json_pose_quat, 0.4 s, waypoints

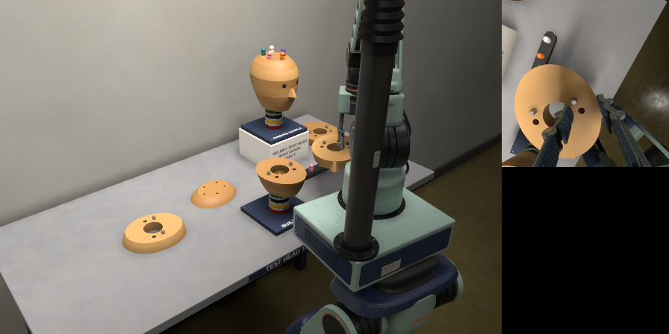R 326 -193 154, 0 -1 -100, -64 -77 1, 45. Base. Camera -661 691 851, 76 -42 -50, -49 -87 -1
{"arm": {"position": [0.326, -0.193, 0.154], "rotation": [0.004, 0.940, -0.342, 0.000], "gripper": 0.045}, "base": [0.000, 0.000, 0.000]}

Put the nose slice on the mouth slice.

{"arm": {"position": [0.349, -0.103, 0.207], "rotation": [-0.002, 0.996, -0.091, -0.001], "gripper": 0.035}}
